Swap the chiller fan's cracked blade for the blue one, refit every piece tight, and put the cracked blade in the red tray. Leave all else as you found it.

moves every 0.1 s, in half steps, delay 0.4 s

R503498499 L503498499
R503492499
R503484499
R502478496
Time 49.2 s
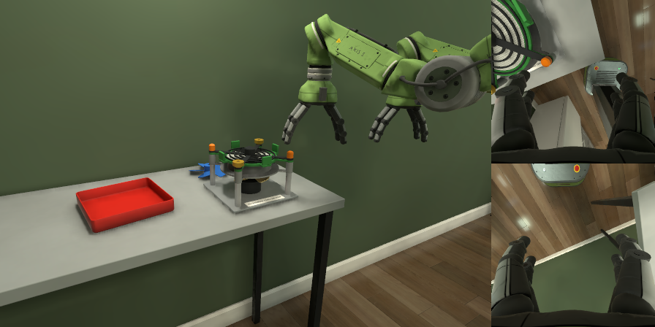C520 R620556484500600500400500492126t518426647i518574647m482574647r482426647e671508429 L548550452500600500600500508126t518574647i518426647m482426647r482574647e596509396

R502478496 L502498496
R502482496
hold
R503498499
hold
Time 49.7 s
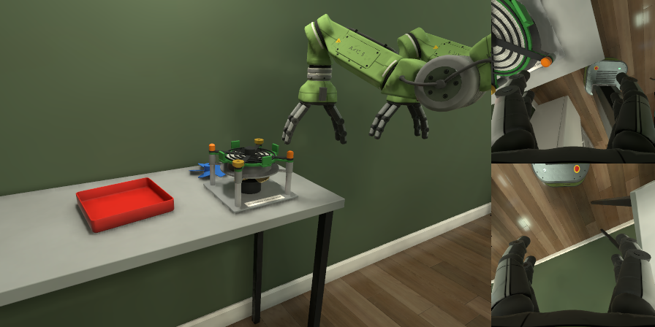C520 R619552484500600500400500492126t518426647i518574647m482574647r482426647e671506429 L548550452500600500600500508126t518574647i518426647m482426647r482574647e596509396

hold
hold
hold
R504498495
hold
R503498497
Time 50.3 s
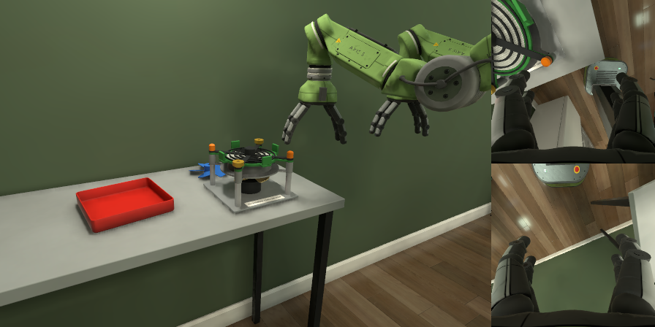C520 R619551484500600500400500492126t518426647i518574647m482574647r482426647e671505429 L548550452500600500600500508126t518574647i518426647m482426647r482574647e596509396

R503498499
hold
hold
Re500498500 Le497512503
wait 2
L503498499
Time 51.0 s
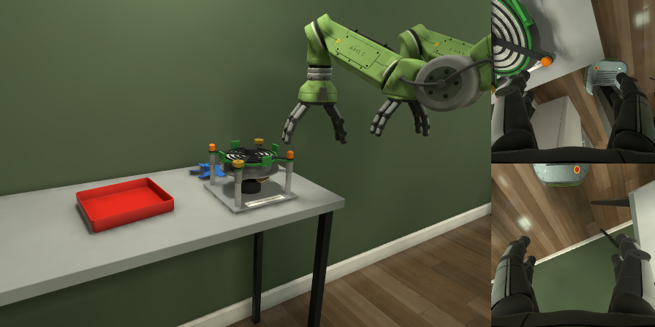C520 R620551484500600500400500492126t518426647i518574647m482574647r482426647e671505429 L548550452500600500600500508126t518574647i518426647m482426647r482574647e596509396

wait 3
B500502502
B501509510
B502519520
B503529531
B503539541
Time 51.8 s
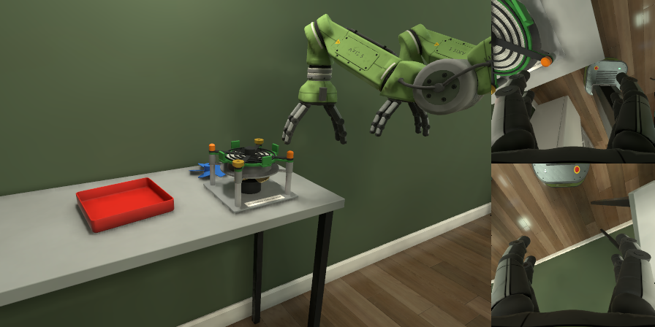C520 R620551484500600500400500492126t518426647i518574647m482574647r482426647e671505429 L548550452500600500600500508126t518574647i518426647m482426647r482574647e595511396

Le499514502 B503547550
B503553556
B503556560
B503559564
B503560565
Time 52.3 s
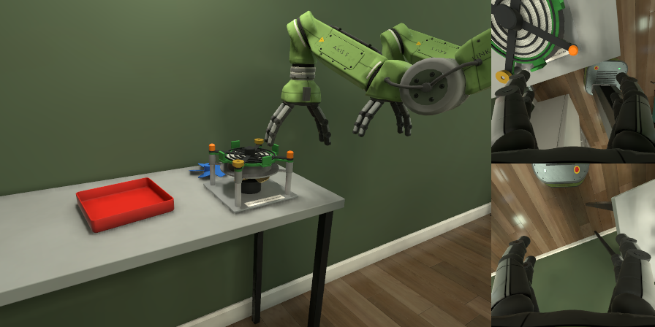C520 R597551481500600500402500482126t518426647i518574647m482574647r482426647e648505430 L528549442500600500598500518126t518574647i518426647m482426647r482574647e577511389

B503559563
B503555559
B503550554
B503544547
B503536539
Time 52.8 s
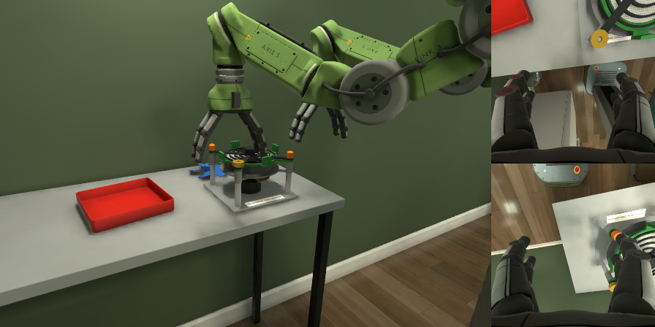C520 R539551460500600500409500459126t518426647i518574647m482574647r482426647e606505425 L482550406500600500591500541126t518574647i518426647m482426647r482574647e546512370

B502527529
B502516518
hold
hold
hold
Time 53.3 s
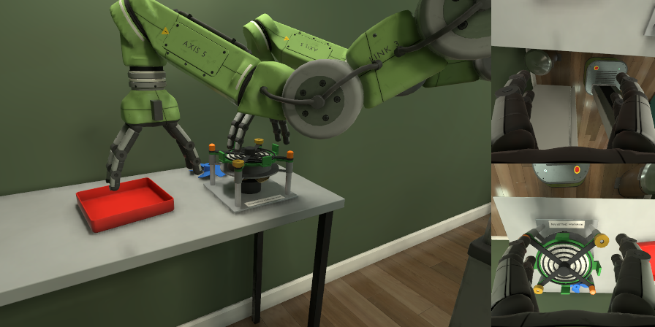C520 R507551441501600500416501445126t518426647i518574647m482574647r482426647e578505417 L459550379500600500584499555126t518574647i518426647m482426647r482574647e527511352

hold
hold
hold
hold
hold
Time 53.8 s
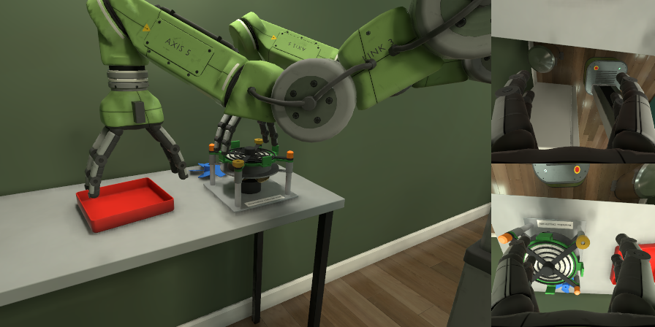C520 R504551440500600500417500444126t518426647i518574647m482574647r482426647e575505416 L457549377500600500583500556126t518574647i518426647m482426647r482574647e526512351

hold
hold
R506498502 L505498504t500499500i500501500m500501500r500499500
R518496509500508500500t500506500i500494500m500494500r500506500 L508498523500504500500t500494500i500506500m500506500r500494500
R532494517500516500500t500512500i500489500m500489500r500511500e510504502 L511498548500512500500t500488500i500512500m500512500r500488500e494488509
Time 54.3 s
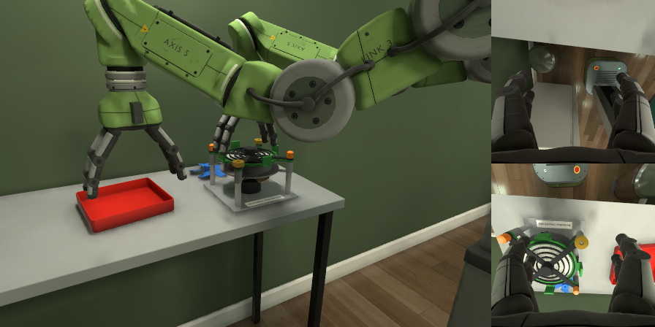C520 R503551439500600500417500444126t518426647i518574647m482574647r482426647e575505416 L456550376500600500583500556126t518574647i518426647m482426647r482574647e525512350

R536494519499524502500i500489500m500489500r500511500e524508503 L516498573500532500500t500488500i500512500m500512500r500488500
R534496518499528502500t500509499i500489499m500489499r500511499 L520498588500552500500t500491500i500511500m500511500r500489500
R528498516500530500500t500506500i500489500m500489500r500511500 L520498584502564501500t500494500i500511500m500511500r500489500
R524498516501532498500t500506500i500489500m500489500r500511500 L516496571502570501500t500495500i500511500m500511500r500489500e485498522
R523498513501532498500t500506500i500488500m500488500r500512500e504504502 L516498562502572501500t500495500i500511500m500511500r500489500e487492521
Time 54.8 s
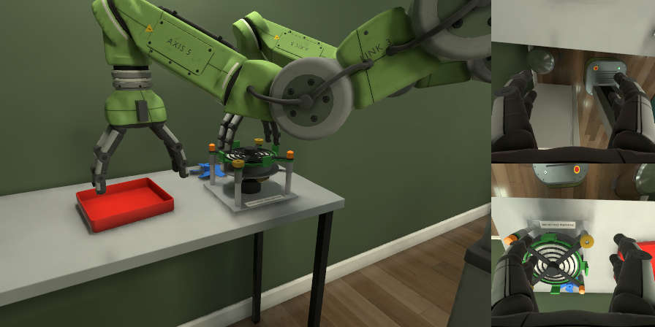C520 R507550441500600500413500450115t518435647i518566647m482566647r482434647e579506416 L458550383500600500586500551115t518565647i518435647m482435647r482565647e524510352

R523498512500532500500t500506500i500489500m500489500r500511500e514508502 L515498560502570501500t500494500i500511500m500511500r500489500e487494523
R524500510500532500500t500507500i500489500m500489500r500511500e514508502 L515498558500570500500t500493500i500511500m500511500r500489500e486496524
R523500512500532500500t500508500i500488500m500488500r500512500e513508501 L515498560500572500500t500492500i500511500m500511500r500489500e484496528
R523498513500530500500t500509500i500488500m500488500r500512500e512506503 L515498560502572501500t500491500i500512500m500512500r500488500e484494528
R524498514500530500500t500509500i500488500m500488500r500512500e512506503 L515498560503572499500t500491500i500512500m500512500r500488500e486492529
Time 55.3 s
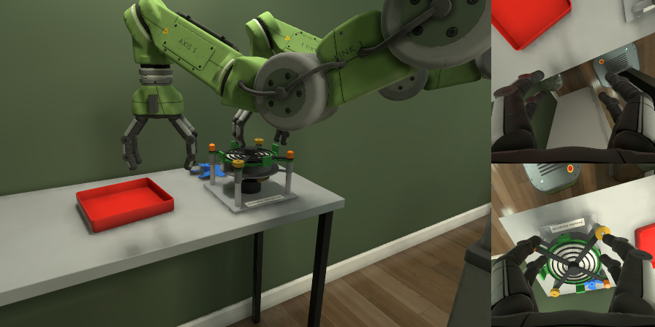C520 R513550446500600500403500476088t518445647i518549647m482549647r482451647e583508417 L462550402500600499600500495089t518555647i518451647m482451647r482549647e520509358

R523498513500532500500t500509500i500488500m500488500r500512500e513506501 L515498560501570498500t500491500i500512500m500512500r500488500e485492531
R523500512500532500500t500510500i500488500m500488500r500512500e513504501 L515498560500570500500t500491500i500512500m500512500r500488500e484496534
R523500512500532500500t500512500i500494500m500494500r500506500e513498501 L513498559502570501500t500488500i500506500m500506500r500494500
R523498512500532500500t500512500i500495500m500495500r500505500e513492501 L513498559502572501500t500488500i500505500m500505500r500495500
R523498512500530500500t500512500e511498500 L515498558500572500500t500488500e490504524
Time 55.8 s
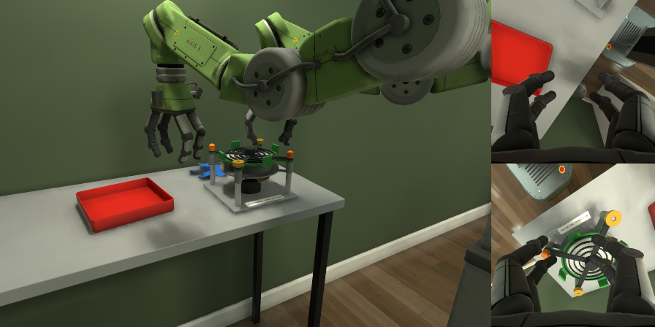C520 R519550449499600500400500504060t518457647i518533647m482533647r482467647e586510417 L465550418500600500577500436060t518543647i518467647m482467647r482533647e516508366

R523500512500530500500t500508498i500485496m500485496r500515496 L515498560500572500500t500491497i500516495m500516495r500484495
R523500513500532500500t500502500i500499500m500499500r500501500 L515498560500570500500t500498500i500501500m500501500r500499500
R523500513501532498500t500501500e511494500 L515498560502570501500t500499500
R523498513501530498500 L513498557502572501500t500500501i500493502m500493502r500507502
R523498512500532500500 L513498559503572499500
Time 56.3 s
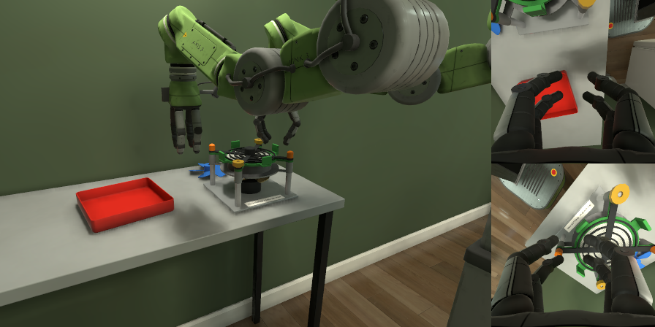C520 R525550453499600500406499534030t518476646i518521646m482521646r482479646e590510417 L468550435500600499518499402030t518524647i518479646m482479646r482521646e513508375

R523500512500532500500 L515498560501572498500
R523500512500532500500i500501500m500501500r500499500 L515498560500570500500
R524498514500530500500e513494501 L516498561502570501500
R528500516500530500500e515492500 L515498564502570501500e496496526
R534498518500526500500 L519496577502568501500
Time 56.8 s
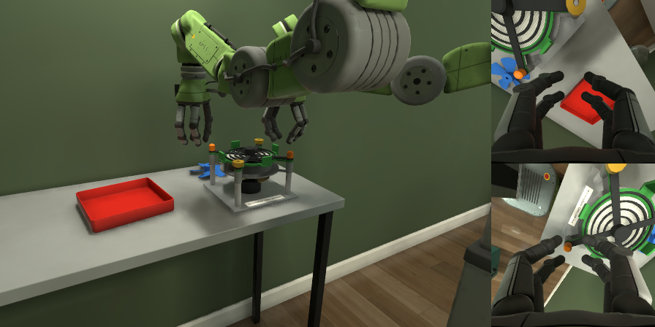C520 R530550456500600500418500557029t518477646i518522647m482522647r482478647e593510417 L471550449500600500461500408030t518523646i518477647m482477647r482523647e510507387

R536500519500518500500 L519498586500560500500
R524498514500510500500 L518496578500540500500
L513498559502520501500
L507498531
hold
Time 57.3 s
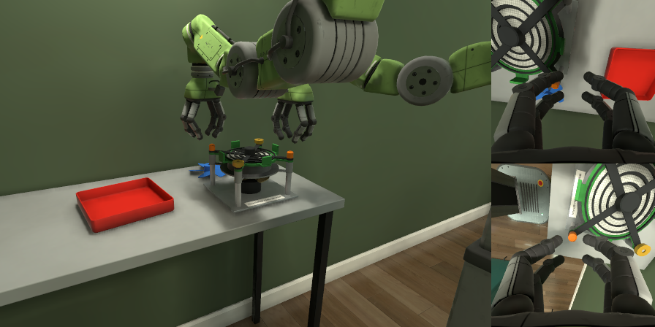C520 R537550460500600500435500576030t518477646i518523647m482523647r482477647e597510416 L475550467500600499415500447030t518523646i518477647m482477647r482523647e508502402

R500498494
hold
hold
hold
R500500500
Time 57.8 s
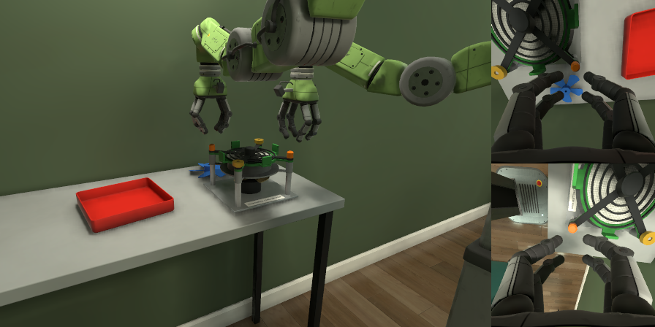C520 R539550462500600500437500578030t518477646i518523647m482523647r482477647e598510416 L477550478500600499409500459030t518523646i518477647m482477647r482523647e507499408

hold
hold
hold
R497516497 L500514496
R495534496 L497532497
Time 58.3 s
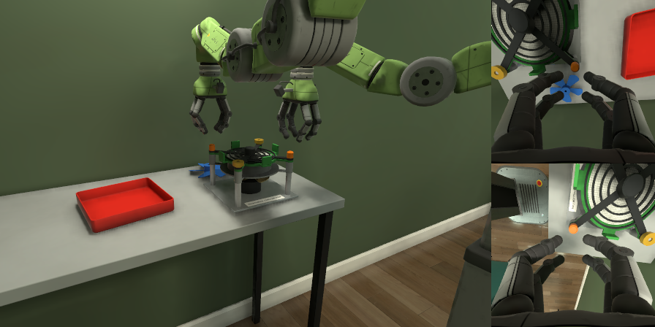C520 R538550462500600500437500578030t518477646i518523647m482523647r482477647e597510417 L477550478500600500409500459030t518523646i518477647m482477647r482523647e507499408

R497544497 L497546497
R499542497 L499544497
R501534498 L502536496
R503524497t500502500i500497500m500497500r500503500 L502522496t500498500i500503500m500503500r500497500
R503512497t500505500i500495500m500495500r500505500 L502512496t500495500i500505500m500505500r500495500
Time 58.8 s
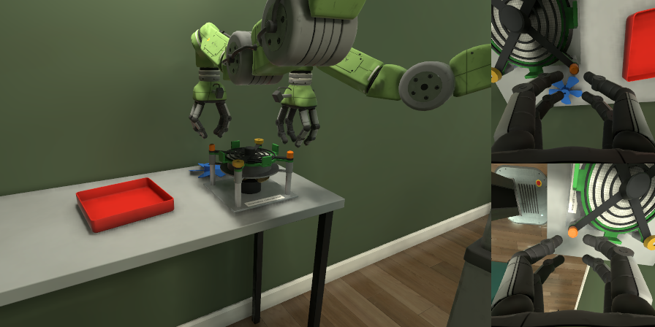C520 R538556461500600500437500578030t518477646i518523647m482523647r482477647e597513416 L476555478500600500409500459030t518523646i518477647m482477647r482523647e507501407

R503506497i500495500m500495500r500505500 Li500505500m500505500r500495500
R501502498t500504500i500495500m500495500r500505500 Lt500495500i500505500m500505500r500495500
Rt500504500i500495500m500495500r500505500 L503500499t500495500i500505500m500505500r500495500
Rt500504500i500495500m500495500r500505500 Lt500495500i500505500m500505500r500495500
Rt500504500i500495500m500495500r500505500 Lt500495500i500505500m500505500r500495500
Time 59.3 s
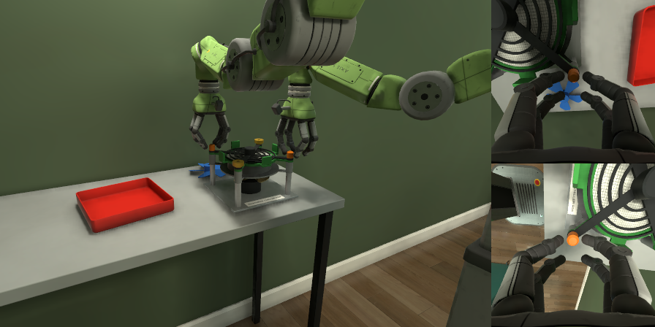C520 R538561461500600500437500578023t518481646i518519647m482519647r482481647e598517416 L476561477500600500409500459023t518519646i518481647m482481647r482519647e507503407

Rt500500501i500498500m500497500r500503500 Lt500501500i500501500m500505500r500495500
Rt500509496i500486494m500487494r500513494 Lt500491496i500514494m500512495r500488495
Rt500518491i500473486m500476487r500524487 Lt500482491i500526486m500523487r500477487
Rt500524487i500465479m500469481r500531481 Lt500474486i500535479m500530480r500470480
Rm500475485r500525485 Lt500475487i500533481m500525484r500475484
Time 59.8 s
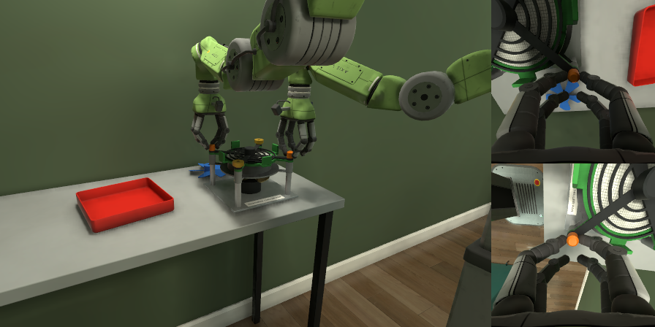C520 R538562461500600500437500578015t518484647i518515648m482513647r482487647e598517416 L476561477500600500409500459015t518516647i518485647m482487647r482512647e507503407

Rt500523488i500465480m500475485r500525485 Li500533481
R501496498 L502494496
R502494496 L502494494
hold
hold
R502492496 L502490496
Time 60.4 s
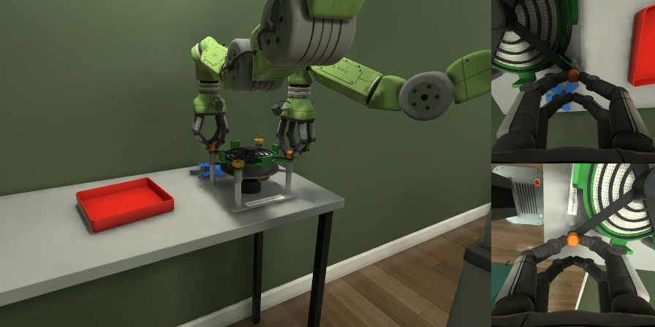C520 R538562461500600500437500577011t518486646i518514646m482505643r482495643e598517416 L476562477500600500409500459011t518514646i518487646m482495643r482505643e508503406

R502488496 L502486496
R502484496 L502482496
R502482496 L503480497
L503480497
hold
hold
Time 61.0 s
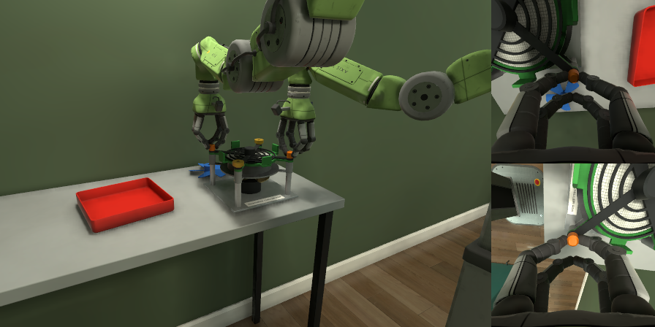C520 R537561461500600500437500578011t518486646i518514646m482505643r482495643e598516416 L476562477500600500409500459011t518514646i518486646m482495643r482505643e508504406

R499500502
hold
hold
R503482497 L502482494
R504466500 L500466494
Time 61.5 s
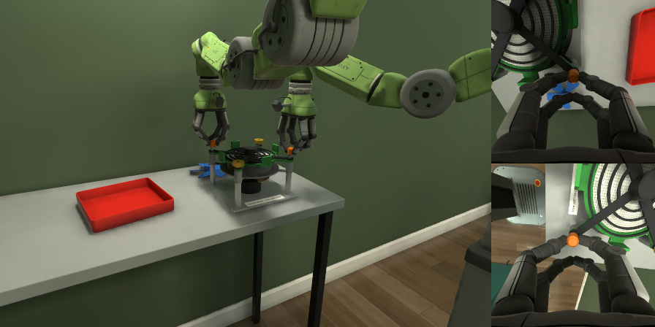C520 R538559461500600500437500578011t518486646i518513646m482505643r482495643e598516416 L477559477500600500409500459011t518514646i518486646m482495643r482505643e508503406

R511462515501496498500 L492462484500504500500e495496496
R517470537501488498500 L482472471500512500500e490508487
R526496563500472500500 L469484455500530500500
R533526574500456500500 L460500445500548500500
R531562567500444500500 L463530448498562499500
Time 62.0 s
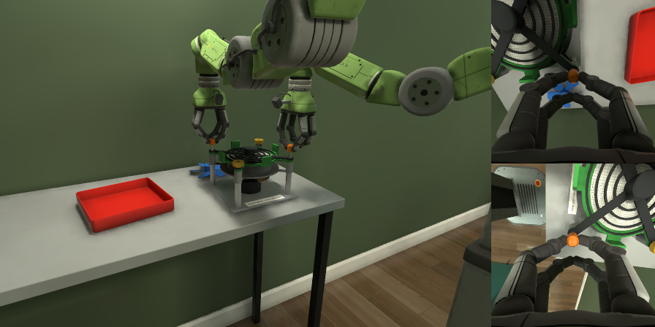C520 R538555461500600500437500577011t518486646i518513646m482505643r482495643e597513417 L476555477500600500409500459011t518514646i518486646m482495643r482505643e507502406

R523586550502438501500 L471558456498570499500
R515606532502438501500 L480580468499578502500
R511610520502440501500 L489594478499584502500
R507608509502450501500e501526503 L493598486500588500500e500522494
R503598503502464501500e500510500 L496598490500584500500e499524493
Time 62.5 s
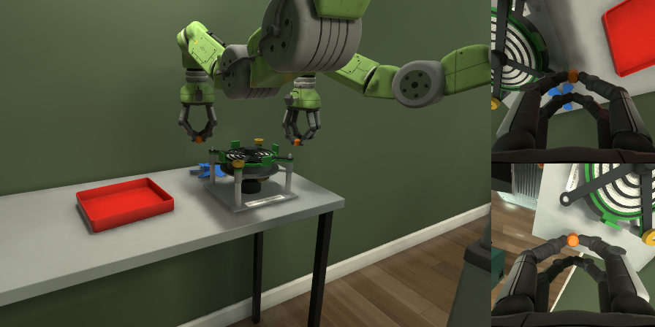C520 R545561477500600499414501552011t518486646i518513646m482505643r482495643e597514423 L468556466500600500400500495011t518514646i518486646m482495643r482505643e504509398

R500572500502480501500e499516502 L498590495502562501500e501514498
R502546496t500518492i500473486m500481489r500519489 L502580496502540501500
R501518498t500506498i500490497m500493497r500507497 L501554498502520501500
R502508496t500499500i500501500m500501500r500499500 L503534497t500482492i500527487m500519490r500481490
Rt500499500m500501500r500499500 L503514499t500494498i500510497m500507497r500493497
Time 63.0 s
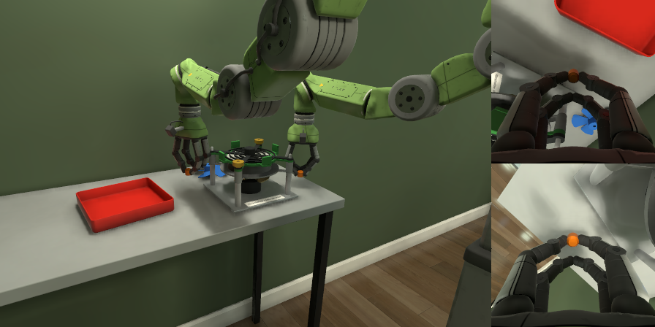C520 R546588481501600499401501511011t518486646i518513646m482505643r482495643e597520424 L465581461500600499422501563011t518514646i518486646m482495643r482505643e504517395

Rt500499500i500502500m500501500r500499500 Lt500501500i500499500m500499500r500501500
Rt500498500m500502500r500498500 Lt500501500i500499500
Rt500494500i500506500m500508501r500492501 Lt500501500i500498500m500499500r500501500
Rt500492500i500508500m500512502r500488502 Lt500502500i500498500m500498500r500502500
Rt500494500i500506499m500512502r500488502 Lt500506500i500495500m500492501r500508501
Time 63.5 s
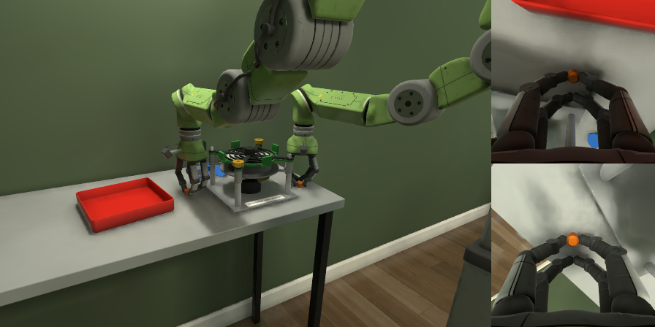C520 R546592481500600500401500510016t518484646i518516647m482507644r482493644e597521423 L465592461500600500431501572013t518515646i518486647m482494643r482506643e504517396

Rt500498500m500509502r500491502 Lt500508500i500494500m500488502r500512502
L501498498t500505500m500488502r500512502
Rm500503501r500497501 Lm500491502r500509502
hold
Lm500497501r500503501
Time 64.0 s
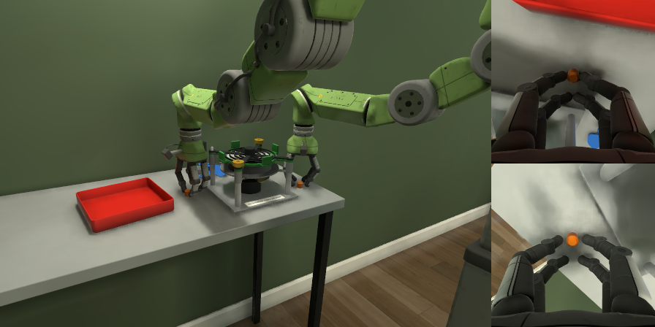C520 R546592481500600500401500510030t518476646i518523647m482518645r482482645e597521423 L465592461500600500430500572022t518519646i518481647m482489644r482511644e504517396

Rm500501500r500499500
hold
Lm500499500r500501500
R501496498 L503496499
R501480498 L503472499
R501458498 L503444499
R500432500502506501500 L504418495502504501500e507502494
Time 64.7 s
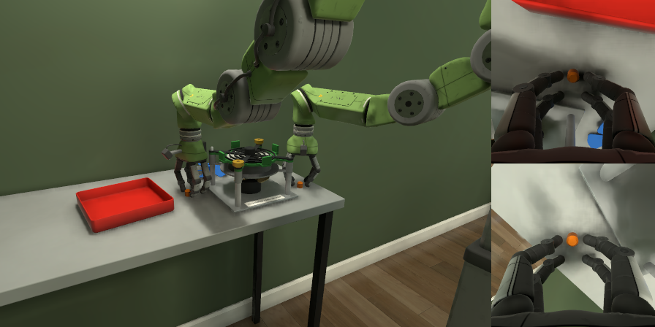C520 R546592481500600500401500510030t518477646i518523646m482523647r482477647e597521423 L465592461500600500430500572030t518523646i518477647m482478646r482522646e504517396

R497416501500514500500 L507406492500508500500e505500493
R488406504500528500500 L519398486500516500500e509500495
R477404508500538500500t500502500i500499500m500498500r500502500 L530398480498524499500t500498500i500503499m500502500r500498500
R462410513498544499500i500497499m500496499r500504499 L548410468498528499500i500505498m500504499r500496499
R447418519498546499500t500510497i500486496m500485495r500515495 L561424456498530499500t500490497i500516495m500514496r500486496
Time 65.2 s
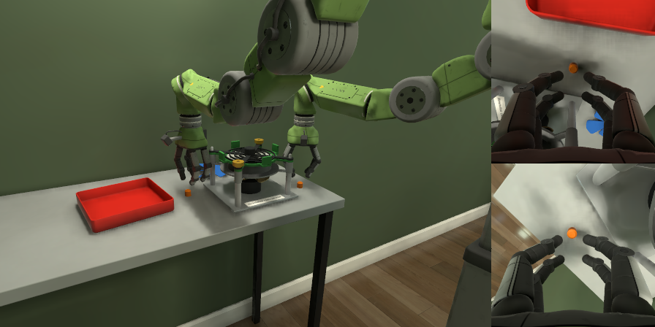C520 R546580481500600501401500514030t518477646i518523646m482523647r482477647e597518423 L465577461500600501432499574030t518523646i518477647m482477646r482523646e506518394

R431434526500546500500t500502500i500498500m500499500r500501500 L576446447498530499500t500499500i500502500m500502500r500498500
R420454528500546500500t500508498i500490498m500490497r500510497 L584462441498528499500t500491497i500512496m500512496r500488496
R412474531500542500500t500496502i500505503m500506503r500494503 L591482436496526498500t500503502i500493503m500494503r500506503
R412488531501536503500t500497501i500504502 L588494437496524498500m500495502r500505502
R427496524501524503500 L573504448497516497500t500505502i500491503
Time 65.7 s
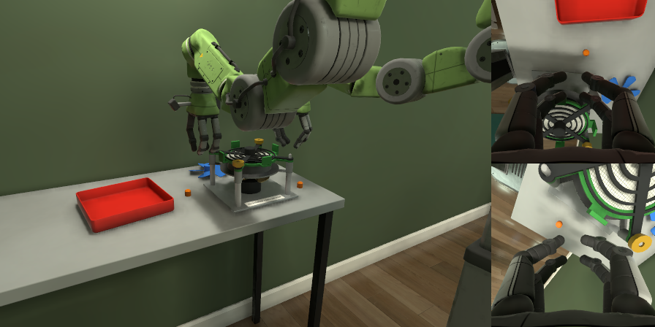C520 R535558486500600500413500550015t518484645i518515644m482514644r482486644e588509431 L478556452499600501451498587013t518517645i518487644m482486644r482514644e513519387

R448498518501512503500 L554508462499508497500
R474500511 L531508478499504497500
R492500503m500501500r500499500 L512504492
hold
hold
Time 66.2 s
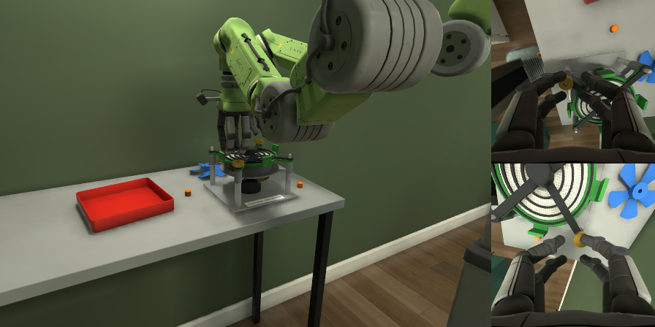C520 R515555493501600500430501572023t518480646i518519647m482519647r482481647e572502442 L497554438499600501466499594023t518519647i518481647m482481647r482519647e524520371

hold
hold
hold
R503500499 L503502499
hold
hold
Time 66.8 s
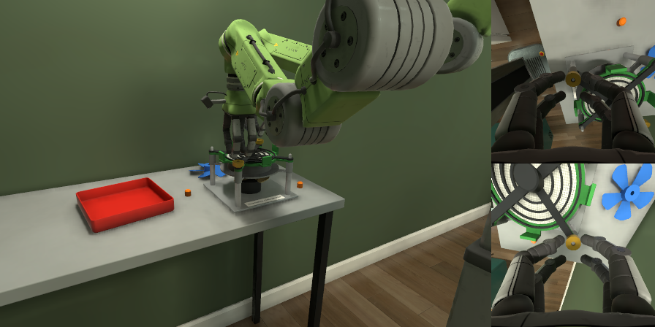C520 R514555494500600500430500571024t518480646i518520647m482520647r482480647e571502442 L499555438500600500467500594024t518520647i518480647m482480647r482520647e525520370

hold
R501516498 L501514498
R501530498 L501528498e501512498
R501532498 L501530498e502508494
R503520499t500502500i500497500m500496500r500504500 L501520498t500497500i500503500m500503500r500497500
R503512499t500505500i500495500m500494500r500506500 L501512498t500495500i500505500m500505500r500495500
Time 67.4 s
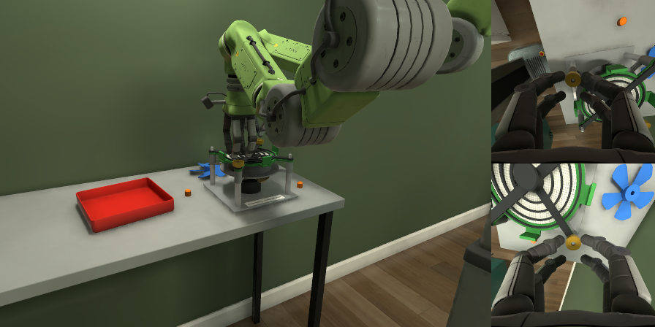C520 R514555494500600500430500571024t518480646i518520647m482520647r482480647e571502442 L499556438500600500467500594024t518520647i518480647m482480647r482520647e525521370

R503506499i500495500 L503506499t500495500i500505500m500505500r500495500
Rt500505500i500494500m500494500r500506500 Lt500495500i500505500m500505500r500495500
Rt500505500i500494500m500494500r500506500 Lt500495500i500505500m500505500r500495500
Rt500505500i500494500m500494500r500506500 Lt500495500i500505500m500505500r500495500
Rt500505500i500494499m500494499r500506499 Lt500499500i500505500m500505500r500495500
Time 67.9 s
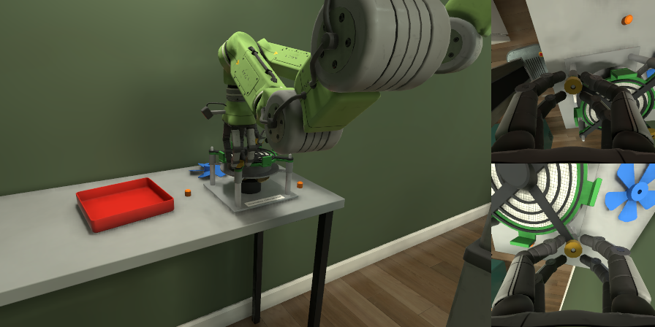C520 R514562494500600500430500571018t518483646i518517647m482516647r482483647e571504442 L498562438500600500467500594018t518516647i518483647m482483647r482517647e525523369

Rt500499500i500499500m500499500r500506500 Lt500501500i500506500m500506500r500495500
Rt500502499i500496498m500496498r500503498 Li500501500m500506500r500495500
Rt500506497i500491496m500491496r500508496 Lm500507499r500499499
Rt500508497i500489495m500488495r500509495 Lt500495498i500506497m500505497r500495497
R501498498500494500500m500490496 L501500498500494500500t500491497i500511495m500508495r500491495
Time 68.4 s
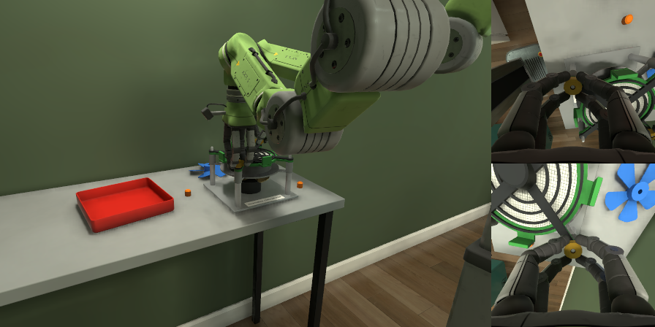C520 R514562494500600500430500571007t518488647i518511647m482511647r482491647e571504442 L499562438500600500467500594007t518513647i518489647m482489647r482510647e525523369

R501496498500458500500i500490496m500493498 L501498498500460500500i500512495r500490496
R501496498500418500500m500495498 L501498498500422500500i500510496m500508496
R501496498500394500500m500493497 L501496498500402500500i500510496m500509496r500491497
R501496498502390501500i500489496m500491496r500510496 L501496498500400500500t500494498i500510496m500511496r500490496
R503496497500390500500t500507497i500488495m500490495r500511495 L501496498499400502500t500493497i500511495m500512495r500489495
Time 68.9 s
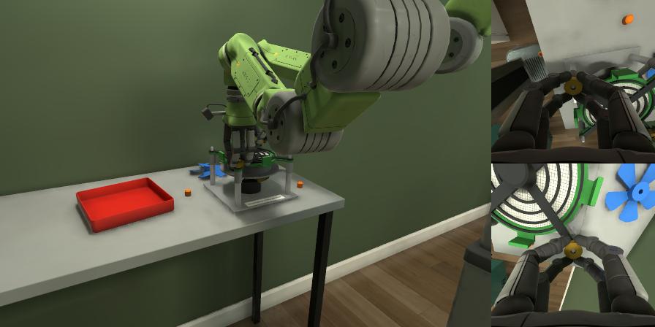C520 R514562494500600500427500569004t519490646i518510646m482506646r482492646e571504442 L499562438500600500463500593003t519510646i518491646m482493646r482507646e525523369

R503496497500390500500t500508496i500487494m500489494r500512494 L501496498501398503500i500512495m500513495r500488495
R503496499500390500500e498494504 L501496498502398501500t499493497e502474496
R503496497502390501500t499505498m500489495 L501496498502398501500r500489495
R503496497502390501500 L501496498500400500500i500512494m500512494
R503496499500390500500 L503496499500400500500i500513494
